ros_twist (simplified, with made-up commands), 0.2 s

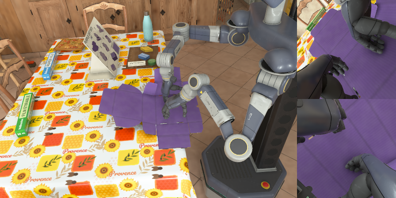R 416 -31 806, -67 -15 -73, 71 16 -68, 80, tips 15 -4 125, 20 90 126, 4 93 125, -12 96 122, -28 98 106. L 443 100 807, -6 2 -100, -95 31 6, 63, tips 15 -7 125, 21 -86 125, 4 -84 126, -12 -86 122, -27 -88 109. Base. Camera 536 952 1593, 3 -78 -62, -100 3 -8

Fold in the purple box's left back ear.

right_twist: {linear: {x: 0.001, y: 0.004, z: -0.018}, angular: {x: 0.00, y: 0.00, z: 0.00}}
right_gripper: {position: 0.087}
right_thumb: {thumb_x: 0.000, thumb_y: 0.000, thumb_z: 0.000}
right_index: {index_x: 0.001, index_y: 0.014, index_z: -0.001}
right_middle: {middle_x: 0.000, middle_y: 0.000, middle_z: 0.000}
right_ring: {ring_x: 0.000, ring_y: 0.000, ring_z: 0.000}
right_little: {little_x: 0.000, little_y: 0.000, little_z: 0.000}
left_twist: {linear: {x: 0.078, y: 0.217, z: 0.100}, angular: {x: -0.05, y: -0.06, z: -0.72}}
left_gripper: {position: 0.063}
left_thumb: {thumb_x: 0.000, thumb_y: 0.000, thumb_z: 0.000}
left_index: {index_x: 0.000, index_y: 0.000, index_z: 0.000}
left_middle: {middle_x: 0.000, middle_y: 0.000, middle_z: 0.000}
left_ring: {ring_x: 0.000, ring_y: 0.000, ring_z: 0.000}
left_little: {little_x: 0.000, little_y: 0.000, little_z: 0.000}
cmd_vel: {linear: {x: 0.000, y: 0.000}, angular: {z: 0.00}}
